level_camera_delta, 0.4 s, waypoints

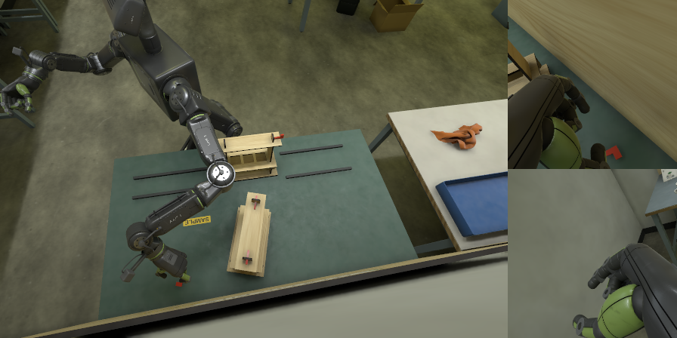R -842 719 584, 30 31 -90, -95 -1 -31, 23, tips 15 19 125, 15 71 126, 6 43 74, -10 40 66, -22 39 59. L -238 891 25, -18 92 -36, -97 -10 23, 26, tips 16 -19 107, 16 -76 109, 7 -43 74, -10 -40 66, -21 -39 60. Base. Camera 1050, 4 89 45, 100 -4 0

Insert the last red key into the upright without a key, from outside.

R500500500500500500488t500508500i501488499m500500499r500500500l501500499 L484593490515492487495t500497498i501506497m499500500r500500499l501500499 B500500500
